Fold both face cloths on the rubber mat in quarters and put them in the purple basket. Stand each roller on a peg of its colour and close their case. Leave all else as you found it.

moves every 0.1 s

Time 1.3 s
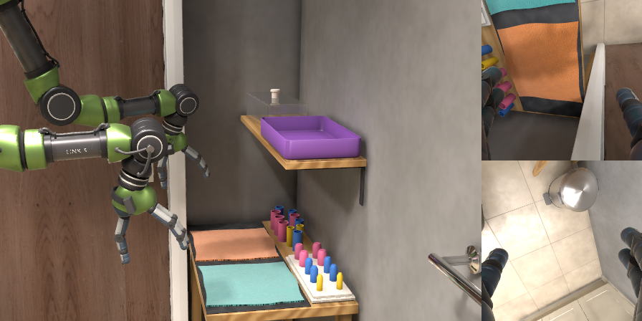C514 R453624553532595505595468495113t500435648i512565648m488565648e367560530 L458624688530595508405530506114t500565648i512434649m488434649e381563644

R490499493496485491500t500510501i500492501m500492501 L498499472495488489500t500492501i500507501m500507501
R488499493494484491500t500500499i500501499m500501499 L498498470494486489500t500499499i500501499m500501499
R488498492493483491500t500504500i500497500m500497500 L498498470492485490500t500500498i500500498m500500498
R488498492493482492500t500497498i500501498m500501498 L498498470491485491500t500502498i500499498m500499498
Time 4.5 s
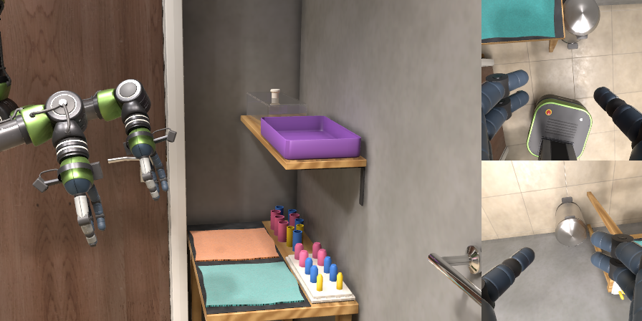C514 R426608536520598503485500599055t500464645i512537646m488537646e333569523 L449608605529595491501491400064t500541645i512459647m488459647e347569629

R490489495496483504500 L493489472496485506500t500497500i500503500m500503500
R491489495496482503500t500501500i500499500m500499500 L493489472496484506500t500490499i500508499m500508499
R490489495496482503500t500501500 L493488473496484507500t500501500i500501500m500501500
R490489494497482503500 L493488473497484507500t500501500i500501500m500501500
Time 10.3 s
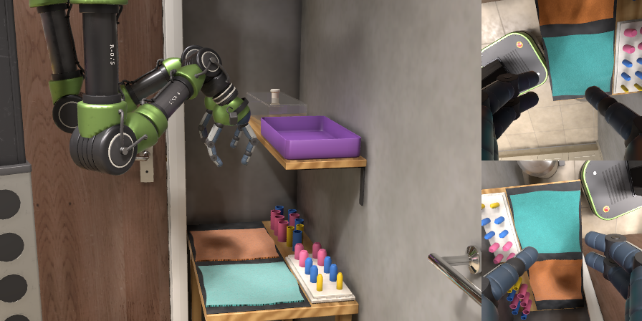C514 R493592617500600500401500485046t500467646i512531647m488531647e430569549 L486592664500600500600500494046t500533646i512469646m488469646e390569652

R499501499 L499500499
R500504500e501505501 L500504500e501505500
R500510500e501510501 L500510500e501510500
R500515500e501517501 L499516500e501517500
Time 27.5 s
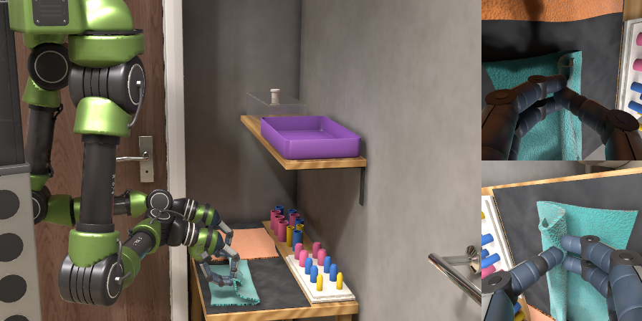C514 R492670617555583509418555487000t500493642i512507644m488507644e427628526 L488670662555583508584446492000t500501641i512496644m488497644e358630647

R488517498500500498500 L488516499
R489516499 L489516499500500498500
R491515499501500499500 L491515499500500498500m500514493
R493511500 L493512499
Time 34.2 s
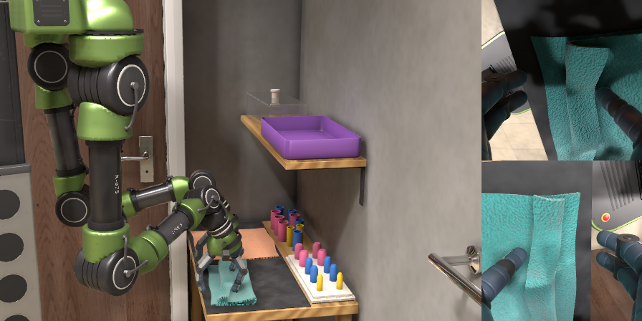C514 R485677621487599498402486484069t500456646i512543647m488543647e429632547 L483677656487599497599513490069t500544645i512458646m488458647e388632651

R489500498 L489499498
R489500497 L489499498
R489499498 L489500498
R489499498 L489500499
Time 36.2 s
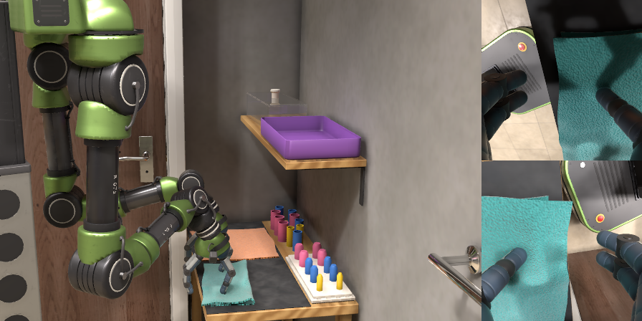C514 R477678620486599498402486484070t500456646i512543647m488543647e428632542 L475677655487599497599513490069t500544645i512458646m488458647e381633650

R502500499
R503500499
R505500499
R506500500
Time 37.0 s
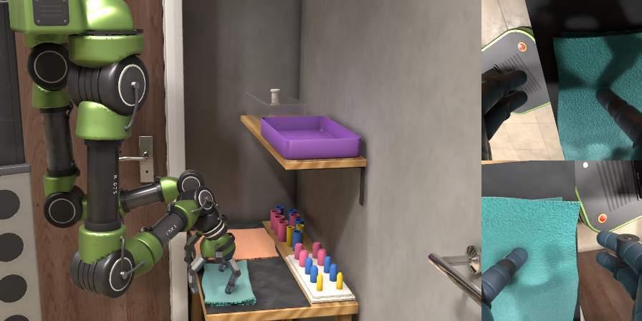C514 R481678620486599498402486484069t500456646i512543647m488543647e428632544 L475677655487599497599513490069t500544645i512458646m488458647e381633650

R504500499
hold
Rt500499499
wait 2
R500497500 L500497501
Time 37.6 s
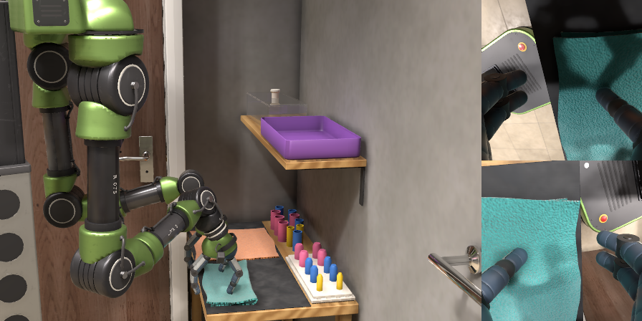C514 R482678619486599498402486484069t500456645i512543647m488543647e428632545 L475677655487599497599513490069t500544645i512458646m488458647e381633650

R501494501 L501494502
R502488502 L504488503
R504483503500500499500t500500501 L506483505501500499500
R506480505500500498500 L508482509501500498500
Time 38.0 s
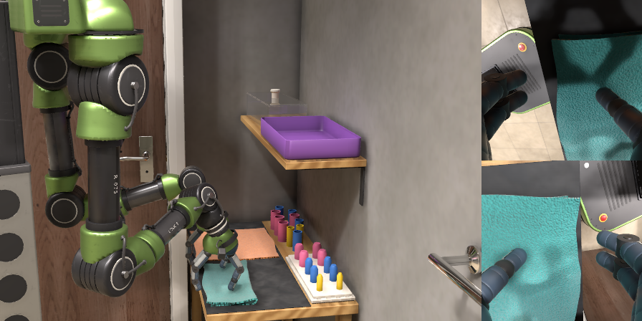C514 R483675620487599498402487484070t500456645i512543647m488543647e429632546 L477674656487599498599513490069t500544645i512458646m488458647e382633651

R507481508 L509483513
R508485512500500498500t500501500 L510486518501500497500
R509488516501500497500i500499500 L509488523501499497500t500499500i500501500m500501500
R509490521501500496500t500504500i500497500m500497500 L509490527501498497500t500495500i500503500m500503500
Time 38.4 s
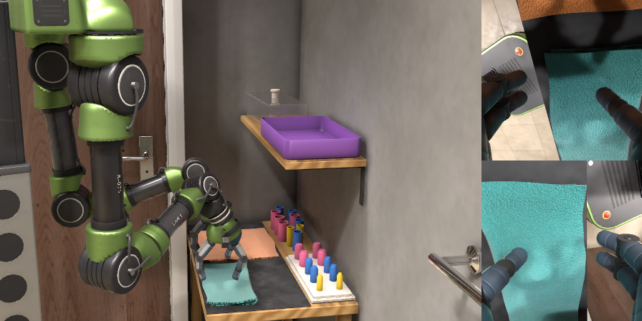C514 R486669624489599498402489484069t500456645i512543647m488543647e431632550 L480669662490599499599510490069t500544645i512458646m488458647e386632651

R508491525501500496500t500502500i500498500m500498500 L508491530502497497500t500498500i500502500m500502500
R508492529500500496500t500507500i500495500m500495500 L508493533502497497500t500494500i500505500m500505500
R508493531501500496500t500502500i500498500m500498500 L507494535502497496500t500499500i500501500m500501500
R508494534t500506499i500496499m500496499 L507494537502497496500t500496500i500503500m500503500
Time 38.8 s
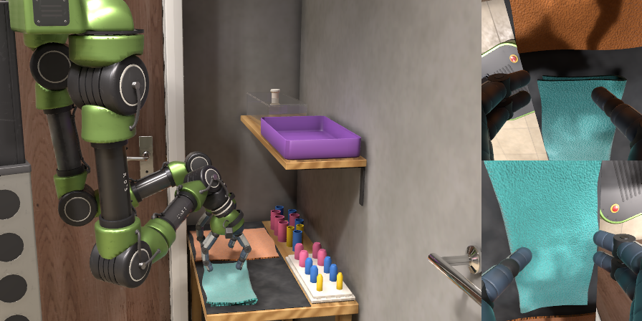C514 R489667633494600499401494484060t500461646i512539647m488539647e436632558 L483667673494600500600506494060t500539645i512461646m488461647e389632653

R508494535501500497500t500501500i500499500m500499500 L506494538503496496500t500499500i500501500m500501500
R508495537501500497500t500499500i500499500m500499500 L506495539503496497500t500499500
R508496537501500496500t500500501 L506496539502496497500
R508496537i500499500m500498500 L507497539502496498500t500496500i500503500m500503500
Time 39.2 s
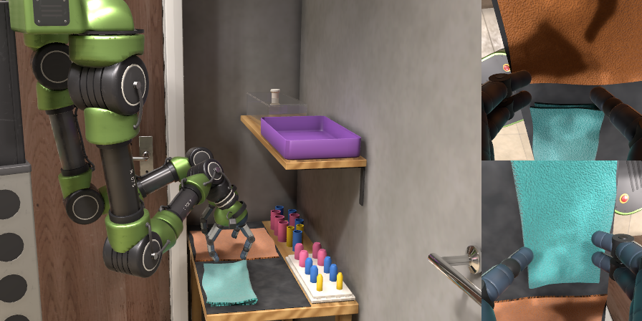C514 R492665646498600500401497484058t500462645i512538646m488538647e440631568 L486665687498600502600502498059t500538645i512462647m488462647e392632655

R508497536501500497500t500501500m500499500 L507497539501496498500t500499500
R509497535t500505499i500496500m500496500 L508498538501496498500t500495500i500504500m500504500
R510498533t500501500i500497500m500498500 L509498536501496499500t500501500i500502500m500502500
R510499532t500505500i500497500m500496500 L509499534501496499500t500501500
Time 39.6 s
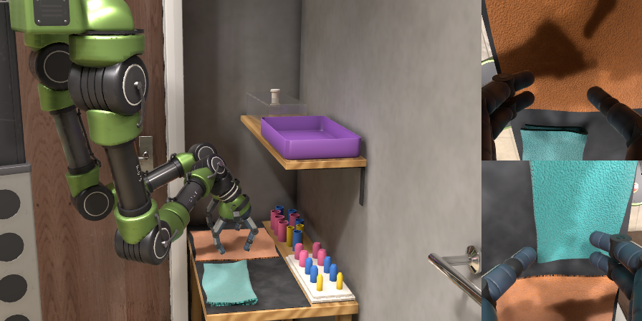C514 R496665658500600500401500484052t500465645i512535647m488535647e444629578 L489665700499600503600500503052t500534646i512465647m488465647e397630659

R510500530t500501500i500499500m500499500 L509500533501496500500t500501500i500501500m500501500
R510500530t500499500 L510500533500497500500
R511500530t500499500i500499500m500499500 L511500533500497500500
R511501530t500499500 L510501534500497499500t500496499i500503499m500503499
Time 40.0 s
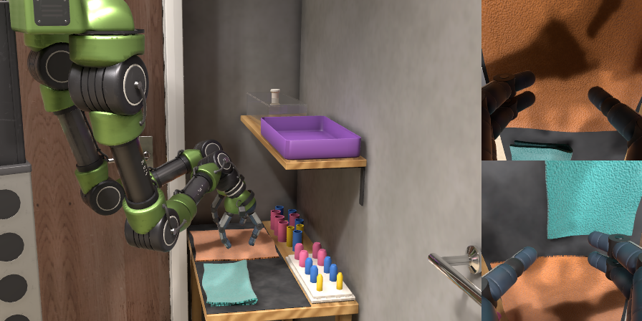C514 R500665669500600500401500484051t500466646i512534647m488534647e448625588 L493665712499600503600501507052t500536645i512466647m488466647e404628665

R512502529t500501500 L510502533500497499500t500499500i500501500m500501500
R512503529i500499500 L510502533500496499500t500496500i500503500m500503500
R512503529 L511503533499496500500t500500501i500500501m500500501
R512503529i500499500m500499500 L512504532499496500500
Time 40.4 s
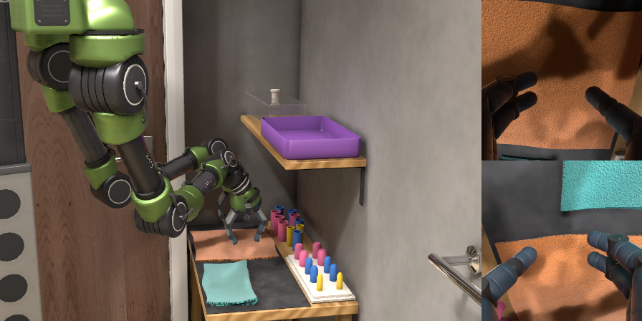C514 R504666679500600500401500484049t500466646i512533647m488533647e452620598 L497666724500600502599500511047t500532645i512468647m488468647e410625671

R511503528 L511504531499497500500t500501500
R510504524 L510503527500497499500
R508503520t500501500m500499500 L508502523500498499500i500501500m500501500
R506502514i500499500 L506501516
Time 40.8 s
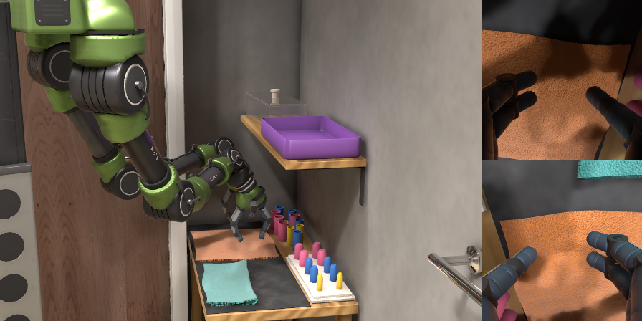C514 R508668689500600500401500484049t500467646i512533647m488532647e456613606 L500668734500600500599500515049t500533646i512467647m488467647e415621678

R504501508 L504501510500499500500
R502500503 L502500504m500500499
hold
hold
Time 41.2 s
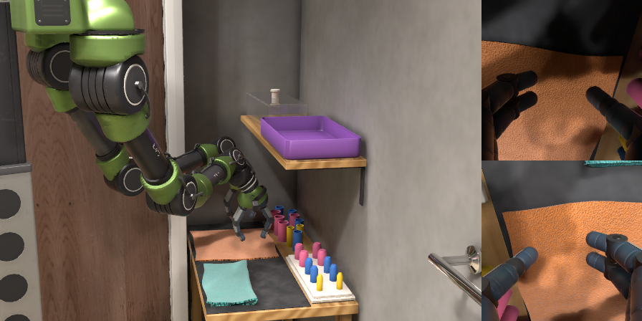C514 R509668691500600500401500484047t500467646i512532647m488532647e457611608 L501668737500600500599500516048t500533645i512468647m488468646e417620680

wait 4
L500498498
hold
R499499498
L499499498
hold
hold
R501500499 L501499499500499500500
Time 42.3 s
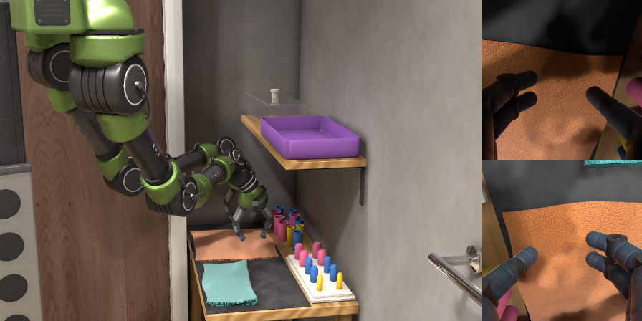C514 R509668691500600500401500484047t500467646i512532647m488532647e457612608 L501668736500600500599500516048t500533645i512468647m488468646e417620679

R503500499 L503500500500498500500
R506501500 L506501500500497500500
R508503500 L508502501500496500500
R510505501 L510504501500494500500
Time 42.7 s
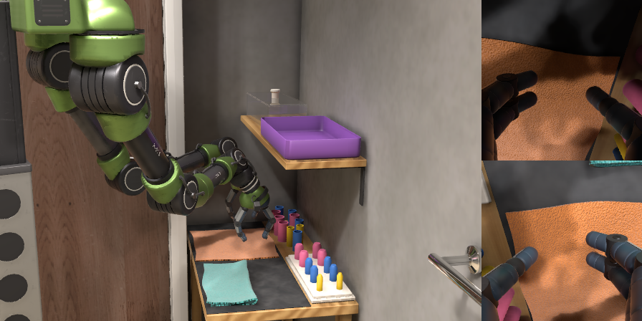C514 R510669691500600500401500484047t500467646i512532647m488532647e458611609 L503669737500600500598500519048t500533645i512468647m488468646e418619680

R511506500 L512505502500493499500
R511507500 L512507502500493499500
R510508500 L511508502500494500500
R509508500 L510508501501495500500
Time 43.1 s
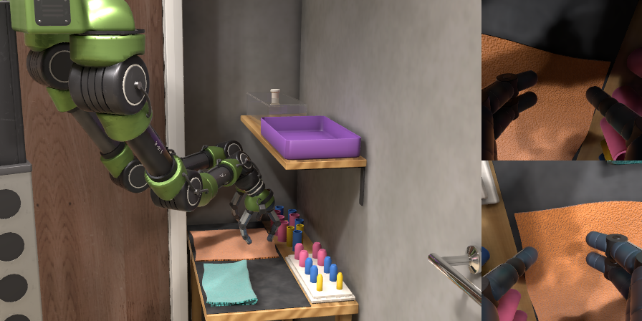C514 R514672692500600500401500484047t500467646i512532647m488532647e460609610 L507671738500600499596500526048t500533645i512468647m488468646e421618681

R508509500 L509509500
R507510500 L507510500
R505510500 L506510500500499500500
R504511500 L505511500
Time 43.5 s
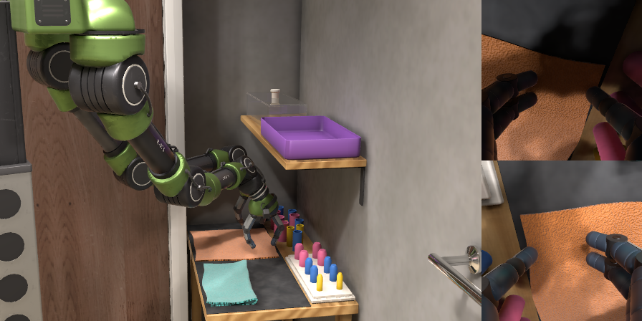C514 R517675692500600500401500484047t500467646i512532647m488532647e462607612 L510675738500600500596500529048t500533645i512468647m488468646e423616682

R503512499 L504512499
R503512499 L503512499
R502510499 L502510499
R501507499 L501507499
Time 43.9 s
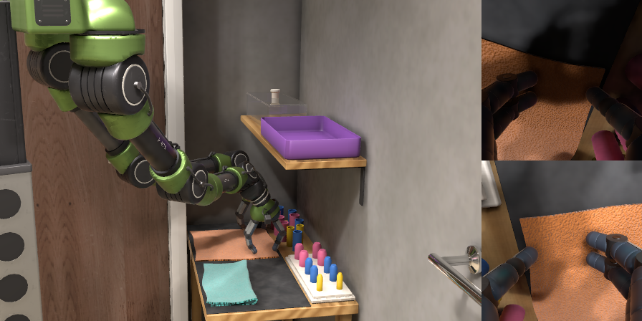C514 R518680692500600500401500484047t500467646i512532647m488532647e463605614 L512679738500600500596501530048t500533645i512468647m488468646e425615682

R500505498 L500505499
Rt500499500
hold
hold
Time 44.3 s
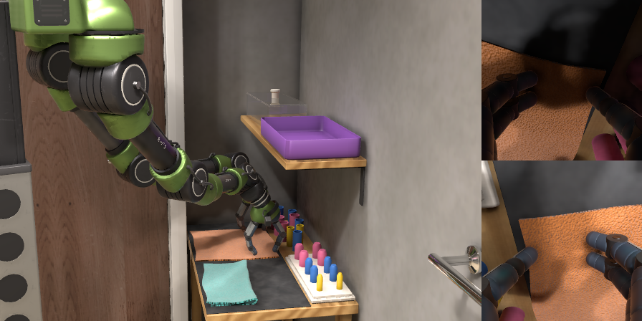C514 R518680693500600500401500484047t500467645i512532646m488532647e463604614 L512680738500600500596500529048t500533645i512468647m488468646e425614683

Rt500503500i500498500m500498500 L500501499t500497499i500503499m500502500
Rt500509498i500494499m500493499 Lt500491498i500507498m500506499
Rt500514497i500489498m500489498 Lt500486497i500511498m500510499
Rt500513497i500488498m500488498 Lt500487497i500512498m500511498
Rt500510498i500489498m500489498 Lt500490497i500512498m500510498
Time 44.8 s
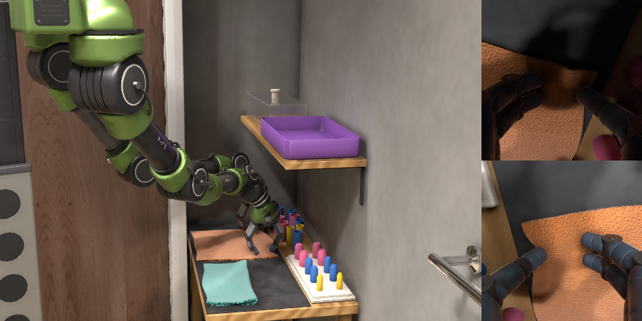C514 R518681693500600500401500484030t500479643i512525645m488527646e463604614 L512681738500600500596501530029t500521643i512475645m488475645e425614683

Rt500504500i500494500m500492499 Lt500496500i500507499m500507499
Rt500501500i500497500m500495499 Lt500499501m500503500
Rt500496502i500501501m500499501 Lt500505502i500498501m500499501
Rt500492502i500504501m500503501 Lt500509503i500494502m500495502
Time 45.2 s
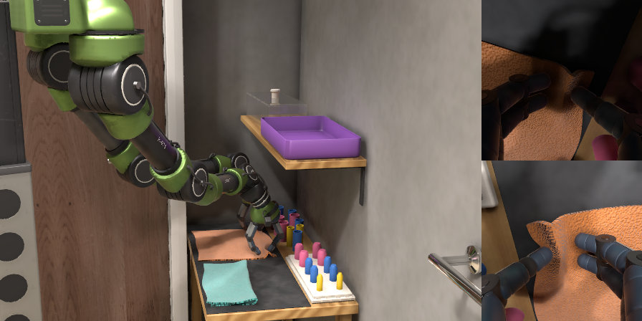C514 R518681693500600500401500484023t500482643i512521645m488523645e463604614 L512681738500600500596500530021t500518643i512480645m488479645e425614683

Rt500491502i500505501m500504501 Lt500509503i500493502m500495502
R500501498t500491502i500506501m500504501 Lt500508502i500493502m500494502
Rt500493502i500506502m500504501 Lt500506501i500493501
Rt500494501 Lt500506501i500494501m500495501
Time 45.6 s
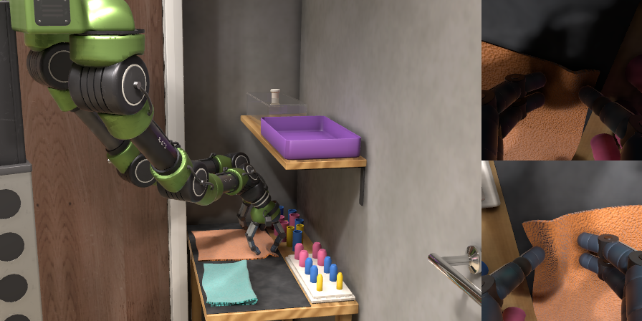C514 R518681693500600501401500484033t500474645i512524646m488525646e463604614 L512681738500600500596500529034t500527645i512476646m488476646e425614683

Rt500494501i500506501m500504501 Li500494501m500495501
Rt500501500i500500501m500500501 Lt500498500i500501501m500501500
Rt500508498i500496499m500496499 Lt500491498i500506499m500506499
Rt500513497i500492498m500492498 Lt500486496i500510498m500510497
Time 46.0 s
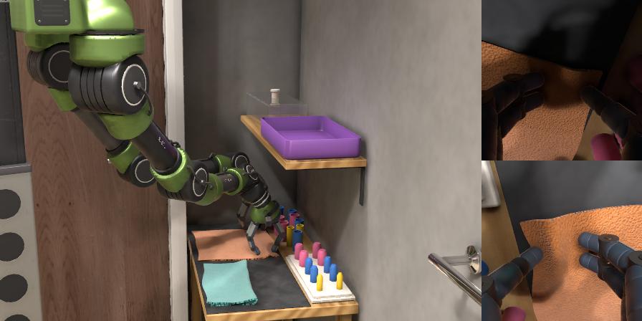C514 R518680693500600501401500484033t500474645i512524646m488525646e463604614 L512680738500600500596500529034t500526645i512475646m488476647e425614683

Rt500514496i500491497m500491497 Lt500486496i500511497m500511497
Rt500511497i500490498m500490498 Lt500490497i500510498m500510498
Rt500506499 Lt500496499i500505499m500505499
Rt500502500i500496500m500495500 Lt500500501i500502500m500502500
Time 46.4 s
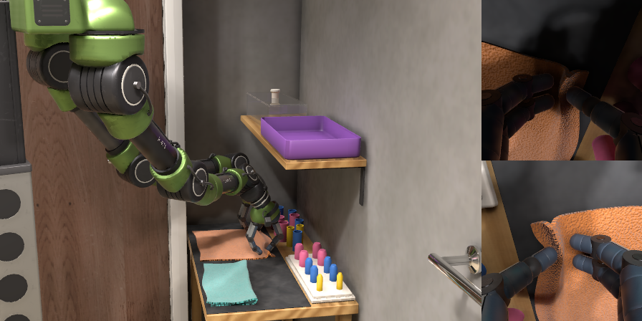C514 R518681693500600500401500484011t500488641i512516644m488517644e463604614 L512681738500600500596500530010t500513641i512484644m488486644e425614683

Rt500499501m500497500 Lt500503502i500500501m500499501
Rt500498502i500499501 Lt500507503i500496502m500495502
Rm500498501 Lt500506503i500496502m500495502
Rt500500501i500498500m500497500 Lt500503502i500499502m500497502
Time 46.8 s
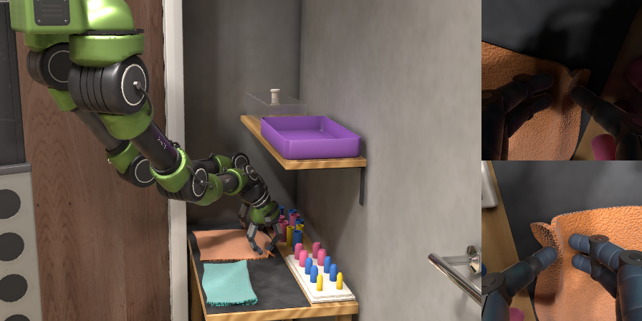C514 R518681693500600500401500484012t500487643i512515645m488517646e463604614 L512681738500600500596500530018t500518644i512483646m488483645e425614683

Rt500505499i500494499m500493499 Lt500498500i500501500m500501500
Ri500495499 Lt500492497i500505498m500506498
Rt500502499i500497499m500495499 Lt500488495i500508497m500509497
Rt500501500i500497499m500495499
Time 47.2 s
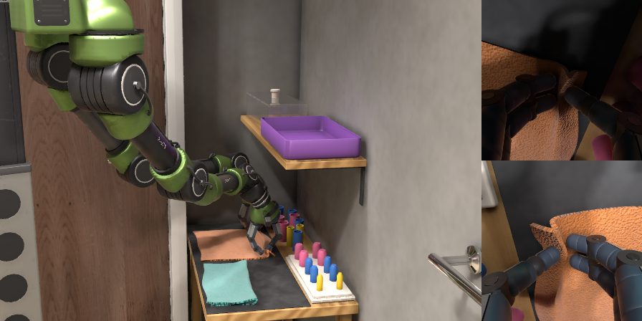C514 R518681693500600500401500484007t500490643i512513645m488515645e463604614 L512681738500600500596500530005t500510642i512487644m488489644e425614683

Ri500497500m500496500 Li500507499m500506499
Rt500502500m500495499 Lt500495499i500506499m500505499
Rt500506498i500493498m500491497 Lm500505499
Rt500508497i500491497m500490497 Lt500494498i500506498m500505498
Rm500490497 Lm500506498
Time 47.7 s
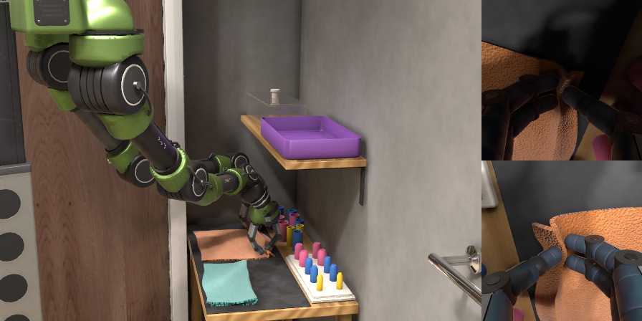C514 R518681693500600500401500484001t500492642i512511645m488510645e463604614 L512681738500600500596500530002t500509642i512489645m488490644e425614683

Ri500492497 Lt500494498i500507498
Rt500506498i500493498m500493498
Rt500507497
Ri500493498 Lt500493497m500506498
Rm500494498 Lm500507498
hold
Ri500493497
Li500508497
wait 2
R499499498 L500499499
R499498499 L499497499501500499500
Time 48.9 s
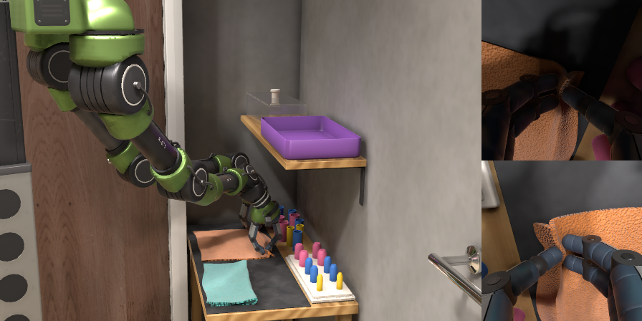C514 R518681692500600500401500484000t500492642i512509645m488508645e463604614 L512681738500600500596500530002t500509642i512489645m488491645e425614683

R498494499500500499500m500494498 L499493499502500498500
R498490499501500498500 L498489498
R497486499502500498500 L497485497503500498500
R496484499503500497500t500508497 L495482496504500497500
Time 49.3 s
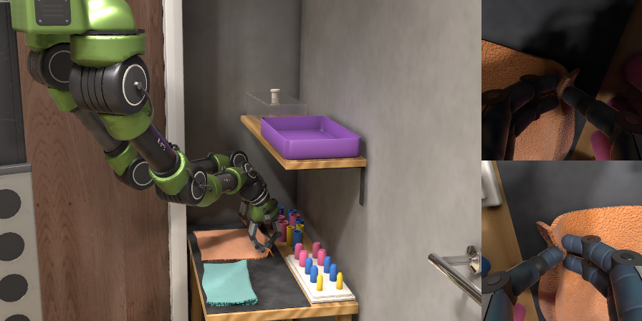C514 R518678693502600501401502484000t500492642i512508645m488508645e462606612 L511678738502600502595498530002t500509642i512489645m488491645e423616681

R495482499503500497500 L494482496505500497500
R493483498503500497500 L494482497505500497500
R493483499503500497500i500493498m500494498 L493483497506500498500
R492485498504500498500 L492484497506500498500t500492497
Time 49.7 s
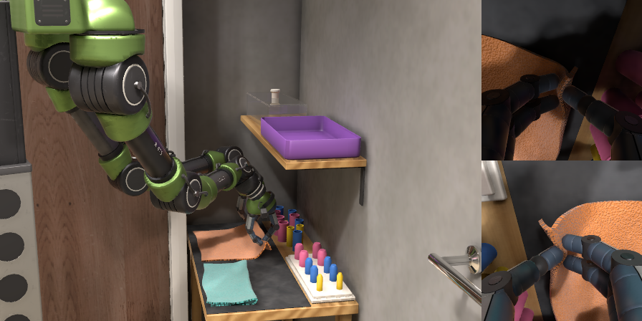C514 R516673693505600505401506484000t500493643i512508645m488508645e459610609 L510672738505600508595493529002t500509642i512489645m488491645e419620678

R492485498504500497500m500493497 L490484496507500499500
R490485497505500498500 L489485496507500499500
R488485497506500497500t500508496i500492497 L487485495508500499500
R486485496506500497500 L486486495509500499500
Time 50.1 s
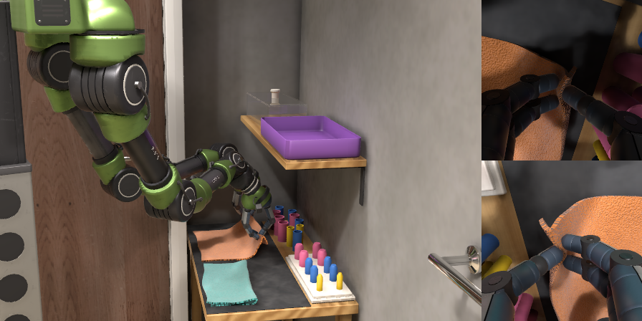C514 R513668692508599510402510485000t500493643i512508645m488508645e456614605 L506667737507598516595489529002t500509643i512489645m488491645e414623674

R484487496506500497500 L485486495509500499500
R483488496506500498500i500493497 L484488496509500500500
R483491496506500498500 L483490496508500500500
R483493496506499498500 L483492496507500500500
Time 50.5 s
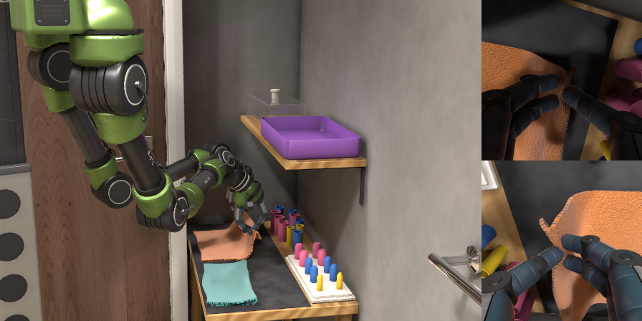C514 R508664692511598517402514486000t500493643i512508645m488508645e452619599 L501663736508596526595485527002t500509643i512489645m488491645e408626669

R483496497505499498500 L483495496506499500500
R483498496505500499500 L483498496505499501500
R483501496504500499500 L482501496504500501500
R482503496504500499500 L481503496504500501500
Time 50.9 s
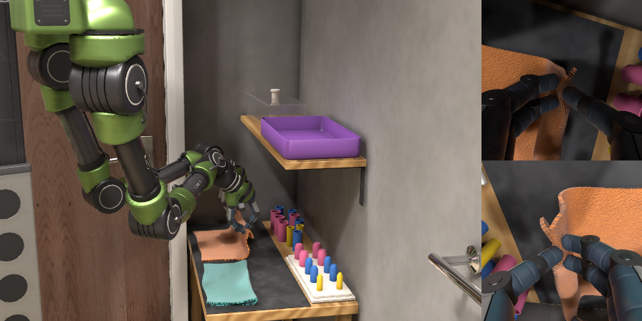C514 R502663691513596523402517486000t500493643i512508645m488508645e448622595 L495662735507594532595484527002t500509643i512489645m488491645e403628665

R482504497504500499500 L480504496504500501500
R482505496503500499500 L480505496
R482505497503500499500 L481506497503500501500
R483507496 L482506497
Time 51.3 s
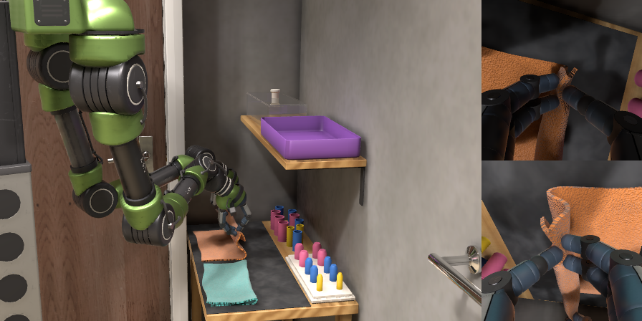C514 R496665690515595527403519487000t500493643i512508645m488508645e445624591 L488664734506593536595484526002t500509643i512490645m488491645e397630662

R485507497502500500500 L483507498
R486508497 L484507498
R487509497 L485509497
R487510497 L486510497
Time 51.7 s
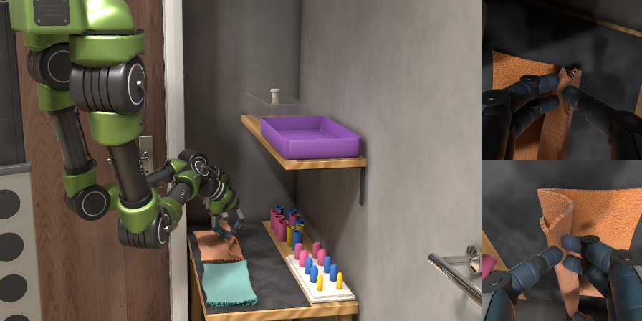C514 R491667690515595528403519487000t500493643i512508645m488508645e443625588 L483667734506593537595484526001t500509643i512490645m488491645e393631659

R488512497 L487512498
R488513498 L488513498
R490514498 L488515498
R491515498 L489516498
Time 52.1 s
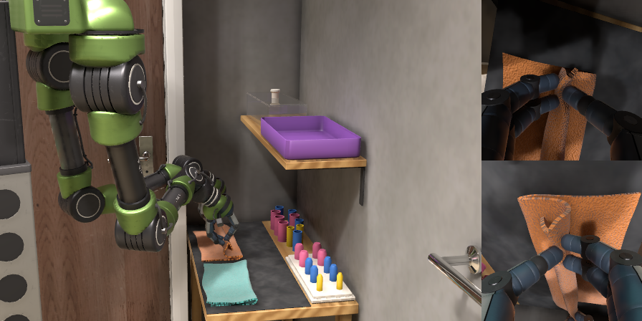C514 R487672689515595528403519487000t500493643i512508645m488508645e441626587 L478671733506593537595484526001t500509643i512490645m488491645e389632657

R493514498 L491514499
R494512498 L493512499
R495509498 L495509499
R497505498 L497506498
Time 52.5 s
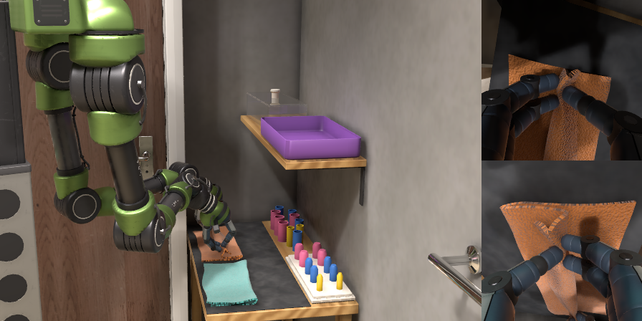C514 R485677689515595528403519487000t500493643i512508645m488508645e441626586 L476676733506593537595484526001t500509643i512490645m488491645e387632656

R498502499
L499500499
hold
R500500499
L500499499
hold
Rt500507498i500494498m500495498
R500499499500500501500t500505498i500496498m500496498 L500498499
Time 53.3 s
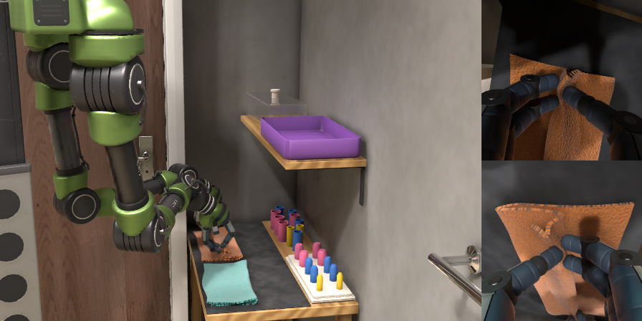C514 R484677689515595528403519487000t500493643i512508645m488508645e441626586 L475677733506593537595484526001t500509643i512490645m488491645e387632655

R500498499501499502500t500504499i500496499m500497499 L500497499500499501500t500493497i500506498m500506498
R500497499501499503500t500499500i500500499m500500499 Lt500498500i500503500m500502500
R500498498501499503500t500492502i500506501m500506501 L500497499500499502500t500506502i500496501m500495501
R500497499500500504500t500490502i500508501m500508501 L500497499499500502500t500508502i500495501m500493501
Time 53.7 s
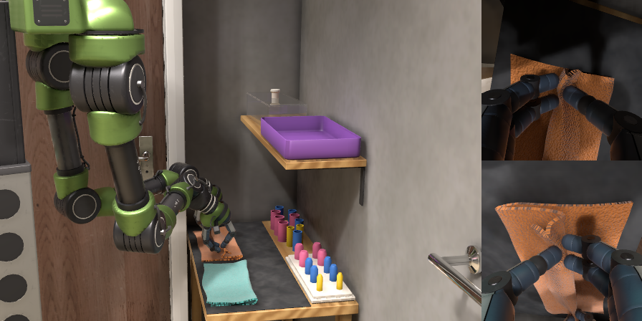C514 R484677689512595529402516486002t500490644i512509645m488510645e441627586 L476676733505593537595485527004t500510644i512489646m488490645e387632656

R500497499500500504500t500488502i500510501m500510501 L501496499499500503500t500511502i500491501m500490501
R501497499501499504500t500493501m500506501 L501497499499500503500t500507501i500494501m500493501
R501497499501499504500t500494500i500506500m500506500 L501497499499499503500t500506500i500494500m500494500
R500497499501499505500t500497500m500504500 L501497499499499503500t500503500
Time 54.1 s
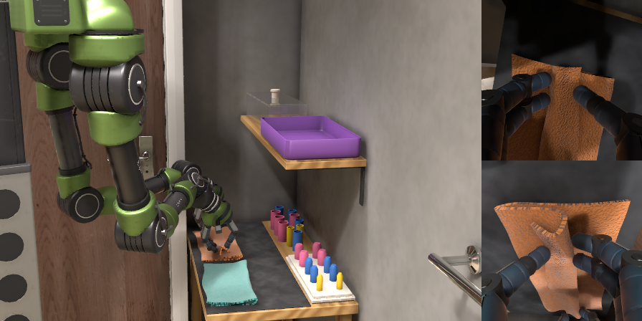C514 R485676689507595530402512486022t500479645i512519646m488519646e442626586 L476676733501594535596489527022t500521645i512481647m488481646e389632657

R500497499500499505500t500496500i500505500m500505500 L501497499499499503500t500504500i500495500m500495500
R500497499500499505500t500497500 L501498499498500504500t500503500
R501497499500499505500t500495500i500505500m500505500 L502498498498500504500t500505500i500495500m500495500
R501497500500499506500 L502498496498499505500
